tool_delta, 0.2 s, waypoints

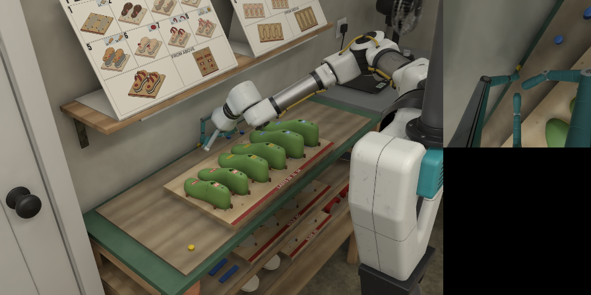R -100 740 1245, -49 75 44, 56 66 -50, 9, tips 0 1 199, 14 8 146, -14 8 146. Base. Camera 785, -3 53 85, 100 5 0

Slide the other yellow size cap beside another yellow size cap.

R505498504500500500501t500500500i500500500m500500500 B500500500
